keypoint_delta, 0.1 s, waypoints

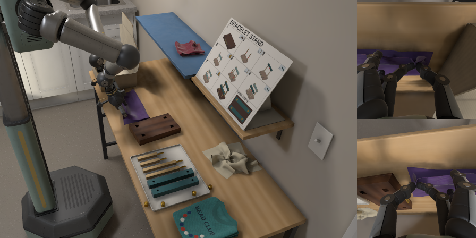R -247 1056 1392, 34 94 9, -36 4 93, 0, tips 0 -10 144, 23 77 145, 0 8 146, -23 77 145. L -324 1057 1606, 35 92 16, -32 -4 95, 0, tips 0 7 146, 23 -78 145, 0 -10 148, -23 -80 145. Base. Camera 1113, 2 61 79, 100 -3 0

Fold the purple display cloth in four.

R499516510499500503502500495t500514494i500500500m500478489r500500500 L504513513491503499494503491t500487493i500499500m500520491r500500500 B500500500
